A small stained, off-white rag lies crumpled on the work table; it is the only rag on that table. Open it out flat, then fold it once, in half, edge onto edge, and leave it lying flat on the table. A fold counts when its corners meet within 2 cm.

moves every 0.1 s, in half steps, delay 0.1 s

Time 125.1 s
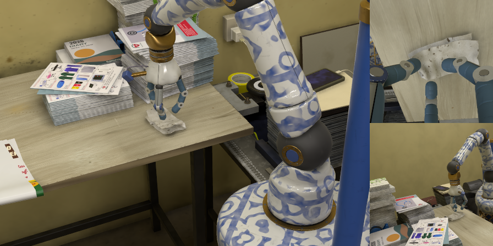C532 R474700590500600500522500598033t500475647i521512646m479512647e521600535

R503542493
R500532493
R499524496
hold
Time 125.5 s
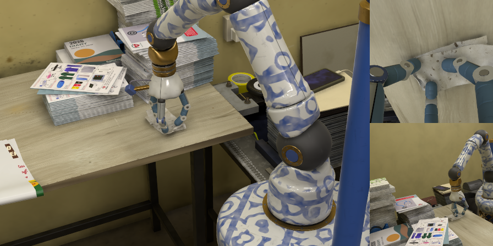C532 R475710589500600500525500597033t500475647i521512646m479512647e518602537

R500504500
hold
R500504500500502500500
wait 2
R506506498
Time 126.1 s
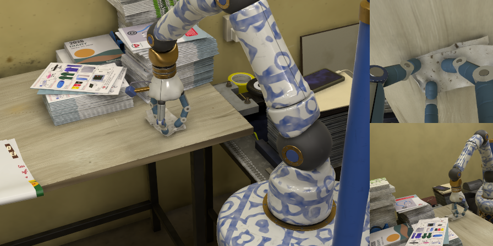C532 R475711589500600500526500597032t500476647i521512646m479512646e518602538

R514506496
R526506492
R535506491
R535506491
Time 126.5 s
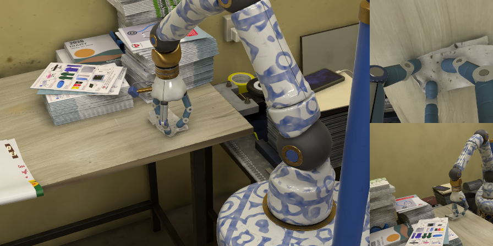C532 R477711589500600500525500597031t500476646i521512646m480512646e519601537

R528506491
R516506494
hold
R503506501
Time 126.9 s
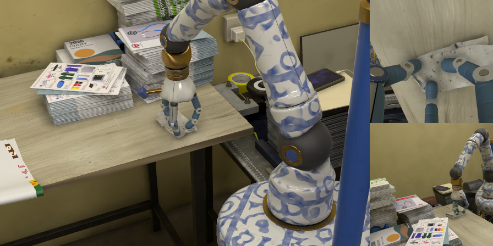C532 R483711587499600500526500597031t500476646i521512646m480512646e522599535

hold
Rt500509501i491495501m508495501
Rt500510501
Rt500508500
R500508500
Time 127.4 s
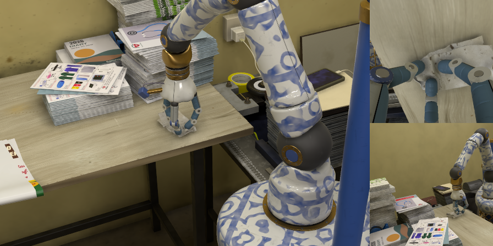C532 R483711587500600500526500597022t500481647i517509647m484510646e523599535

hold
hold
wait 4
R500492500t500493501i507504501m493504501
R500476500t500486500i513508500m487508500
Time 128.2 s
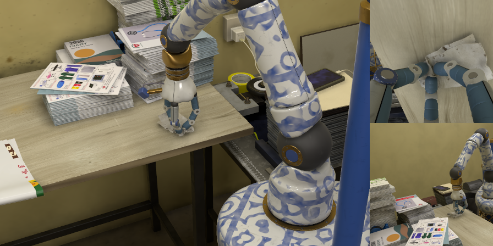C532 R483711587500600500526500597010t500487646i511506646m489506646e522599535

R494456502500496500500t500482500i517510500m484510500
R487444502500492500500t500483500i516509500m485509500
R478450500500482500500t500484500i515509500m485508500
R471462500500472500500t500484500i514508500m485508500
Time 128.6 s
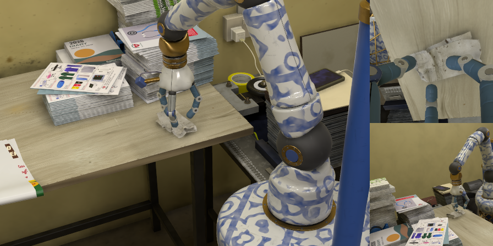C532 R482702587500600500521500598051t500466647i529516647m472517647e525598533

R465472502500468500500t500484500i515509500m485509500
R463476503500468500500t500483500i515509500m484509500
R465478502500470500500t500487500i512507500m488507500
R469480501498472501500
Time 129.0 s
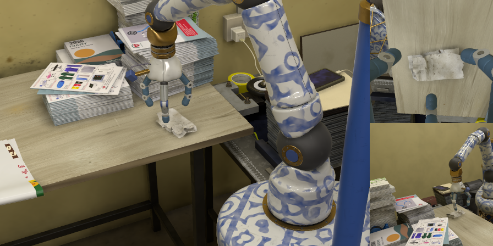C532 R475696587500600500499500600093t500445647i547527647m453527647e524598533

R477486501498478501500
R484490501500486500500
hold
R497498499500498500500
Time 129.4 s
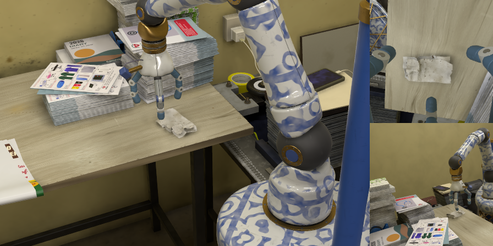C532 R470693588500600500486500599103t500440647i551530647m449530647e523599534

R500500500
hold
Rt500513500i491495500m509495500
Rt500526501i482490501m517490501
Rt500519503m511494503
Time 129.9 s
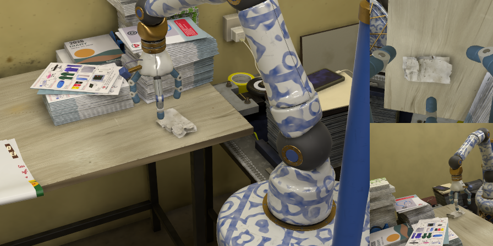C532 R470693588500600500485500599098t500443647i550529647m450529647e522599534

Rt500516502i485491500m510494503
Rt500518500i485491499m511494502
Rt500520498m513493500
Rt500519497i493496499m514492499
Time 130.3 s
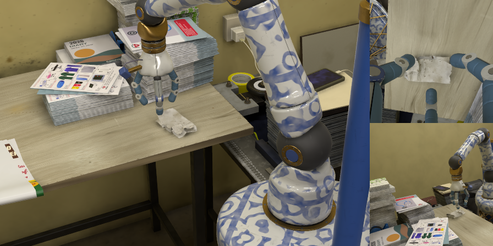C532 R470693588500600500485500599054t500470649i530517647m465520650e522599534

Rt500511498m514492498
Rm513492498
Rm512493498
Rm508495498
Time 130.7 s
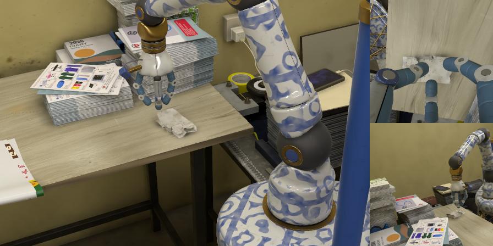C532 R470693588500600500485500599024t500488647i523513647m482511648e522599534

hold
hold
R508506504500504500500
R518512512500510500500
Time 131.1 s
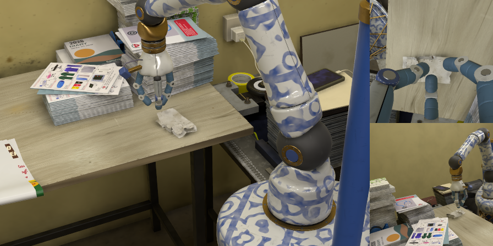C532 R470693588500600500485500599017t500488647i523513647m490506647e522599534

R529522522500518500500
R536530529500524500500
R534536530500526500500
R523540528502520499500
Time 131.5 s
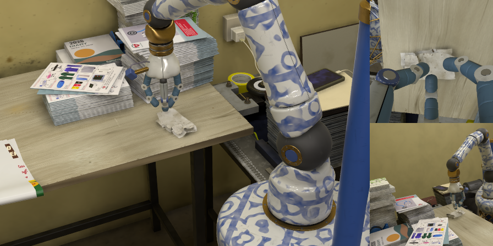C532 R474696591500600500494500600017t500488647i523513647m490506647e523599536

R505546521502512499500
R492548517
R491538511
R492526506
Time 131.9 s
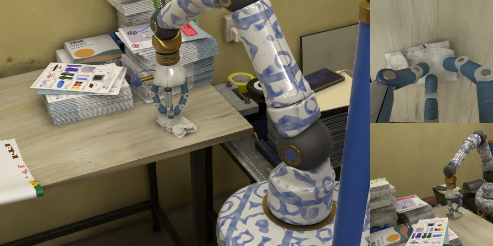C532 R477707596500600500507500600017t500488647i523513647m490506647e519602540

R492518503
R494516502
R497510502
hold
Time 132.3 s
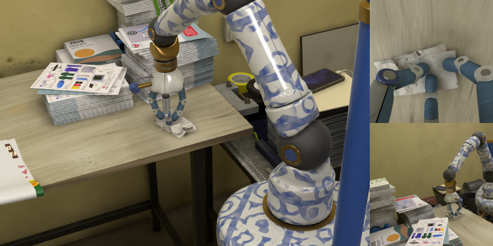C532 R476711597500600500506500600016t500488646i522513646m490505646e516604542

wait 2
Ri491495501
hold
Ri492495500
hold
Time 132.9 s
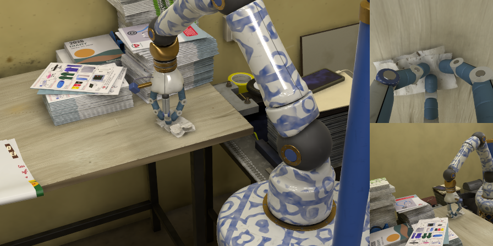C532 R476711598500600500506500600010t500489646i516509646m490505646e516604542

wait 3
Ri500500501
hold
hold
R500490500t500492501i505503501m493505501
R499472498t500484500i511507500m486509500
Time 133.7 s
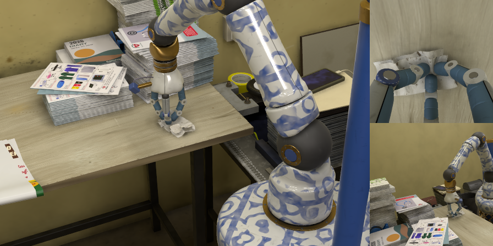C532 R476711598500600500506500600008t500489646i512506646m490505646e516604542

R496444493t500481500i515509500m483510500
R490426485t500483500i515509500m484509500
R479422473t500485500i515509500m485508500
R473430463498498501500t500485500i515509500m486508500
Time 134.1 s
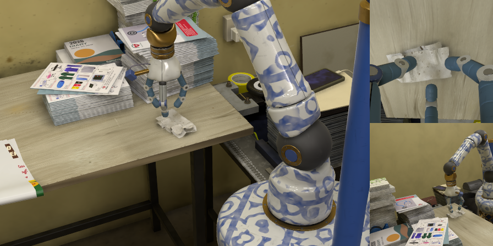C532 R474699595500600500506500600049t500467647i528516647m472516646e519602539

R475448466t500484500i515509500m485509500
R483466478t500483500i516509500m484509500
R491484489t500483500i516509500m484509500
Rt500487500i512507500m488507500
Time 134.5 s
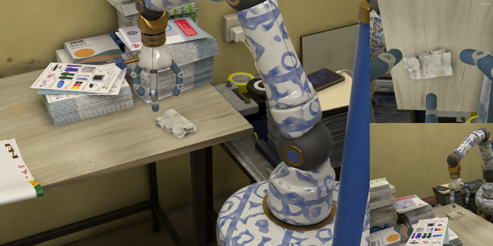C532 R470689589500600500506500600091t500446647i546527647m454527647e522599534

hold
hold
hold
R504488492t500498500i502501500m498501500
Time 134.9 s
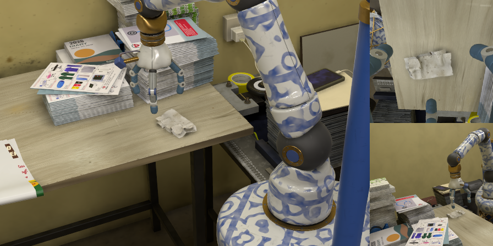C532 R469689589500600500506500600112t500436647i555532647m445532647e522599533

R508474480t500492500i507504500m493504500
R514456467t500488500i511507500m489507500
R517446457t500486500i513508500m487508500
R521438452
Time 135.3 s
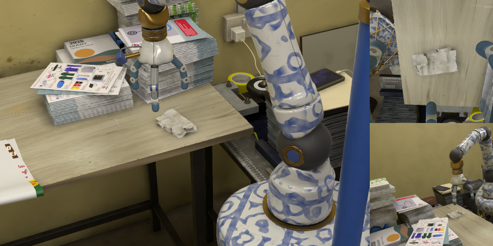C532 R471684585500600500505500600127t500428647i562536647m438536647e526597530

R520440455t500495500
R517454464i501500500
R512468475
R504484485
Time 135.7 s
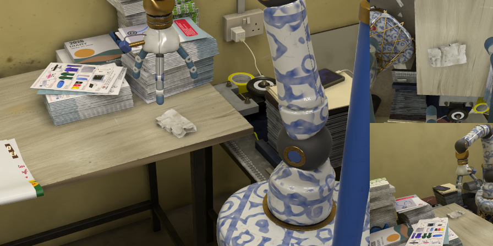C532 R475671576499600500506500600142t500418647i571541647m429541647e535593523

R499494496
hold
hold
hold
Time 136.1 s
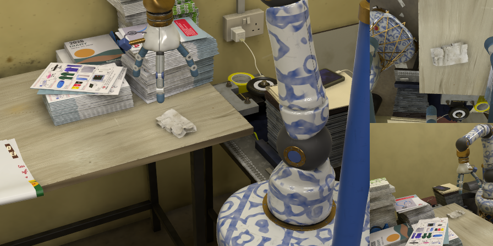C532 R476670575500600500506500600142t500418647i571541647m429541647e536593522

hold
hold
hold
hold
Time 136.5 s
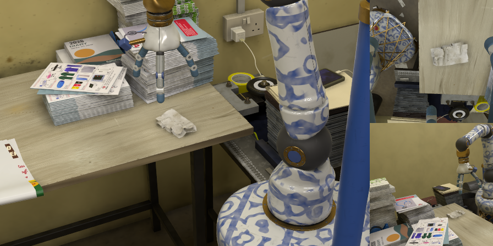C532 R476670575500600500506500600142t500418647i571541647m429541647e536593522

hold
hold
hold
hold
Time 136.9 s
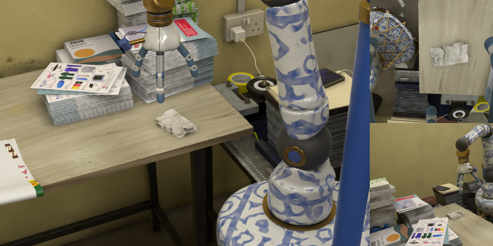C532 R476670575500600500506500600142t500418647i571541647m429541647e536593522

done
